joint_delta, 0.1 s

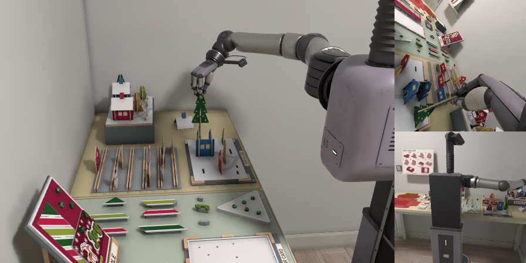R joints 93 110 83 71 -42 -76 -83, 311 -553 182, 16 10 -98, 78 59 19, 0, tips 13 36 105, 21 44 106, 5 39 104, -8 35 48. Torso joints 796. Base. Camera 451 622 614, -10 -90 -43, -99 11 1

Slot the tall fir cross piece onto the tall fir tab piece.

R501498482497510511493500t502521491i495485493m500492496r500500501 B500500500
